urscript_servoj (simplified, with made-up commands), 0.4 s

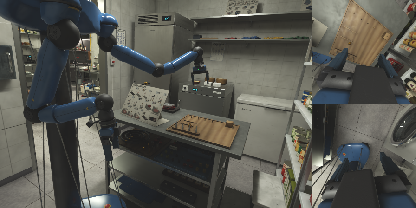R joints 0 -31 140 0 -100 -4, 269 -215 963, 15 0 -99, 8 -100 1, 94. L joints 22 59 63 0 -109 64, 700 465 1203, 20 9 -98, 98 -7 19, 94. Torso joints 780. Base. Camera 527 -897 1383, -11 96 -26, 99 13 5
right: servoj([0.0007, -0.5478, 2.4519, 0.0013, -1.7535, -0.0770])
right: rq_move(0)
left: servoj([0.3810, 1.0232, 1.0983, -0.0060, -1.9008, 1.1242])
left: rq_move(0)
set_torso([0.780])
set_base([0.000, 0.000, 0.0000])

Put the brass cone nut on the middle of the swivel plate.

right: servoj([-0.0027, -0.5502, 2.4539, 0.0003, -1.7522, -0.0739])
left: servoj([0.3825, 1.0216, 1.1023, -0.0050, -1.9029, 1.1233])
set_base([0.053, -0.023, 0.0358])
